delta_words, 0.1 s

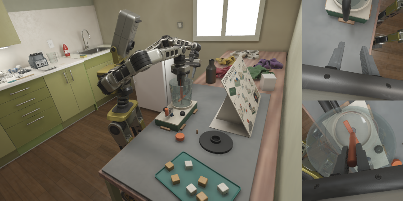R 137 436 995, 2 100 0, 65 -1 -76, 15. L 226 461 1174, -29 86 -42, -82 0 57, 33. Base. Camera 1589, -5 47 88, 99 12 0

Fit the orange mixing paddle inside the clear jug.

R down 27 near 1 tipleft 1 close 15 L right 3 down 1 near 1 tipaway 0 B500500500
